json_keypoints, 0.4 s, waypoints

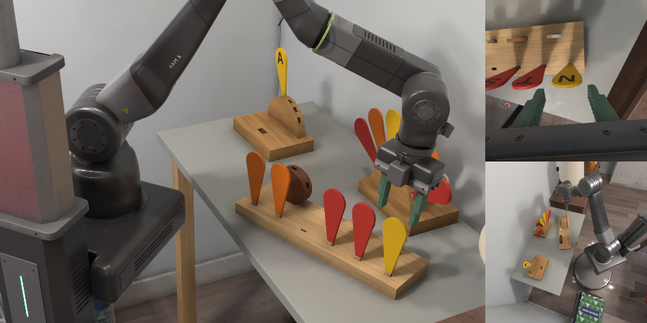R 152 -571 184, 3 9 -100, -33 -94 -9, 58. Base. Camera -984 -744 934, 79 34 -51, 40 -92 1
{"arm": {"points": [148.8, -581.7, 303.5, 165.5, -534.7, 187.6, 139.3, -608.1, 180.5]}, "base": [0.0, 0.0, 0.000]}

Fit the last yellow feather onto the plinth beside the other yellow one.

{"arm": {"points": [151.3, -579.2, 255.3, 169.0, -533.0, 139.1, 142.2, -606.3, 132.3]}}
